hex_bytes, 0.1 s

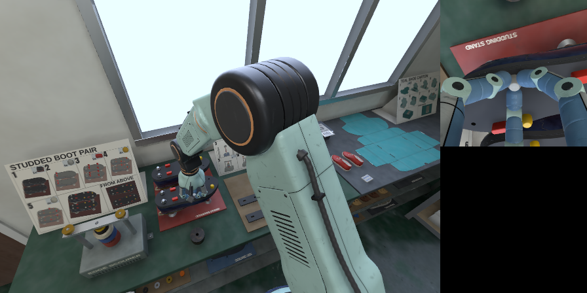R -99 622 397, 0 100 0, -91 -1 41, 9, tips 0 -11 145, 11 6 145, -11 7 145. Base. Camera 767, 0 68 73, 100 0 0

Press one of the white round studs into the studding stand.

7FD7F57D0800800800F15800800800800800800800800800800800800
